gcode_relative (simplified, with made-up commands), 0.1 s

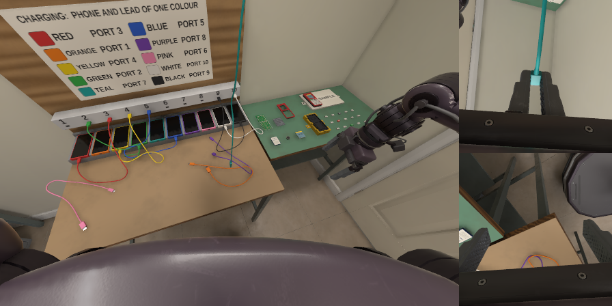R 410 -360 177, 3 25 -97, -99 12 0, 110. L 474 -54 632, 47 -73 -50, 84 54 0, 11. Base. Head 0 55. Camera 127 -2 638, 57 0 -82, 0 -100 0

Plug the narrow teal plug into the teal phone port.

T1 G91 G1 X-0.1 Y-0.4 Z-0.1
T2 G91 G1 X-3.4 Y12.0 Z-3.8 A-0.2 B0.0 C-1.2 S0.0
